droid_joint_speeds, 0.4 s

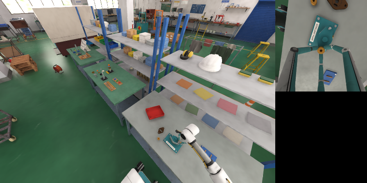R joints 68 27 -76 106 72 -98 87, 545 -38 969, 0 1 -100, 98 -21 0, 22, tips 0 -17 198, 15 8 198, -15 8 198. Torso joints 459. Base. Camera 38 51 1987, 50 50 -71, 71 -71 0

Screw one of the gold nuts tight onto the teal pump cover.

[-0.18, -0.06, 0.21, 0.01, -0.16, -0.17, 2.14, 0.96, 0.000, 0.000, 0.000, 0.000, 0.000, 0.000, 0.000, 0.000, 0.000, 0.001, 0.000, 0.000, 0.000]
